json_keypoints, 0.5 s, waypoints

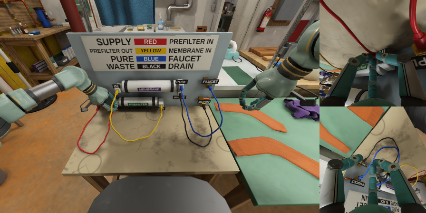R 443 -316 241, 27 14 -95, -22 97 9, 19, tips 0 -35 147, 7 4 147, -7 4 147. L 602 252 81, 22 -37 -90, 23 92 -32, 2, tips 0 17 142, 4 -4 146, -5 -2 147. Base. Head 0 41. Camera 105 0 527, 75 0 -66, 0 -100 0
{"right": {"points": [410.7, -333.3, 354.9, 446.9, -334.8, 238.9, 438.3, -297.0, 242.2], "thumb": [0.0, -35.3, 146.5], "index": [7.4, 4.3, 146.7], "middle": [-7.2, 4.5, 147.1]}, "left": {"points": [575.9, 296.2, 189.3, 604.5, 262.5, 77.2, 599.3, 241.8, 84.4], "thumb": [0.0, 17.0, 141.5], "index": [4.0, -3.5, 146.5], "middle": [-4.9, -2.2, 147.1]}, "base": [0.0, 0.0, 0.000], "head": [-0.001, 0.720]}

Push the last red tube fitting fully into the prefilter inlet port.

{"right": {"points": [411.0, -333.5, 354.6, 447.1, -334.5, 238.6, 439.0, -297.4, 242.0], "thumb": [0.0, -35.3, 146.6], "index": [6.8, 3.9, 146.6], "middle": [-6.1, 4.1, 146.6]}, "left": {"points": [571.8, 295.8, 188.3, 607.9, 286.9, 67.8, 589.6, 215.7, 92.5], "thumb": [0.0, -16.4, 116.8], "index": [-40.4, 23.6, 84.2], "middle": [40.6, 23.6, 82.2]}, "base": [-0.2, -0.2, 0.000], "head": [0.000, 0.720]}
